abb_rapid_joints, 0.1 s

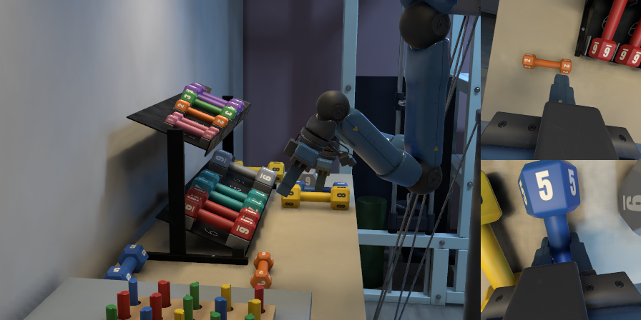R joints 17 -7 108 5 -90 -24, 420 -300 28, 19 3 -98, 13 -99 0, 30. L joints 42 -9 140 15 -106 -24, 366 401 211, 47 9 -88, 20 -98 0, 0. Torso joints 645. Base. Camera 14 1806 587, 30 -93 -21, -95 -31 0
T_ROB_R: MoveAbsJ [16.9,-7.3,107.9,4.8,-90.3,-23.7], vmax, fine, tool0;
T_ROB_R: g_MoveTo 29.7;
T_ROB_L: MoveAbsJ [42.3,-8.8,140.1,14.9,-105.6,-23.6], vmax, fine, tool0;
T_ROB_L: g_MoveTo 0.0;
Set_torso [645.3];
Set_base [0.0,0.0,0.0];

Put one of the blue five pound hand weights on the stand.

T_ROB_R: MoveAbsJ [16.8,-7.3,110.1,4.7,-92.4,-23.4], vmax, fine, tool0;
T_ROB_R: g_MoveTo 0.0;
T_ROB_L: MoveAbsJ [42.8,-8.9,140.2,15.2,-105.6,-24.0], vmax, fine, tool0;
Set_base [0.0,0.1,0.0];
